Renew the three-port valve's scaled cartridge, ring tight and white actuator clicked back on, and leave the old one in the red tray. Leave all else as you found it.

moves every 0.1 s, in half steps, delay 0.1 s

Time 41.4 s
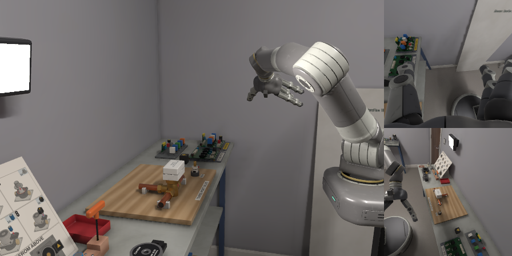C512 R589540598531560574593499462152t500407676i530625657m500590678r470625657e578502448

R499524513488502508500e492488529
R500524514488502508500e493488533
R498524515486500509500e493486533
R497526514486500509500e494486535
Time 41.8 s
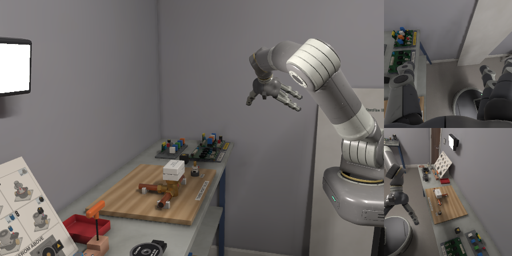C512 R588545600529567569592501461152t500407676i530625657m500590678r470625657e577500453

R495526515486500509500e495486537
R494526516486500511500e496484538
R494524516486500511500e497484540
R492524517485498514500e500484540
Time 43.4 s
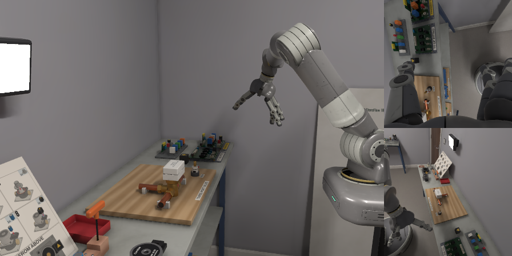C512 R575558618479590538588534467152t500407676i530625657m500590678r470625657e579487492

R473478529498484527500e531482545
R468476525500480526500e534480542
R462478515503472524500e537480540
R451484501506462520500e541480535
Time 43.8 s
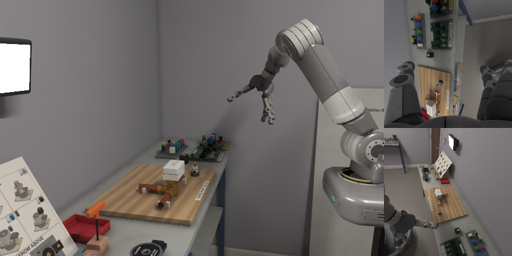C512 R566552624454583532583553481152t500407676i530625657m500590678r470625657e588482504

R440494484507454515500e540482529
R435504468507452507500e534484521
R433514457508452505500e529486515
R432518449507452503500e525490513
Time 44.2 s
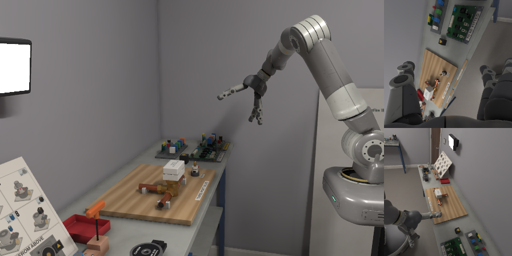C512 R554552619441578519581558510152t500407676i530625657m500590678r470625657e594480508

R432522446508454502500e523492509
R436524444507458503500e518494510
R437526443504464502500e514496510
R440530443501470502500e510498512
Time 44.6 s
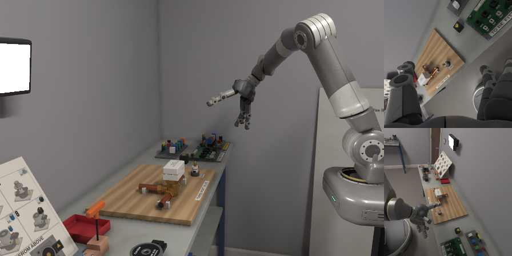C512 R539557606436577502571558540152t500407676i530625657m500590678r470625657e599478511

R441532445499474503500e509498514
R444534445498476504500e504500514
R446534444496480505500e502502515
R446534442496482505500e504502514
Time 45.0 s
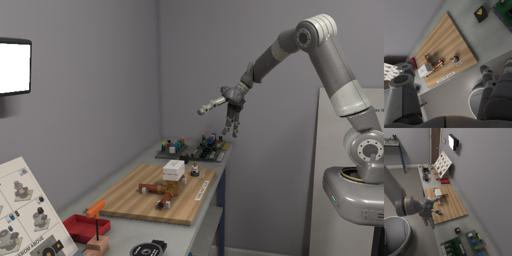C512 R526565594435575488560560553152t500407676i530625657m500590678r470625657e600477514

R450530440496482505500e504502514
R450526437496482505500e503502512
R449524435496482505500e503502512
R452520431496484505500e506502513
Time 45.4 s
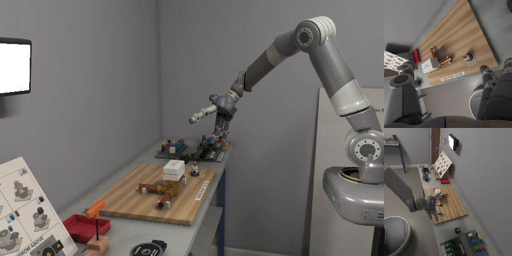C512 R514571579435572477550564559152t500407676i530625657m500590678r470625657e601478517

R453516430497484507500e508500512
R457510428497482507500e506500510
R458506427497482507500e506502510
R460504426498484508500e506500510
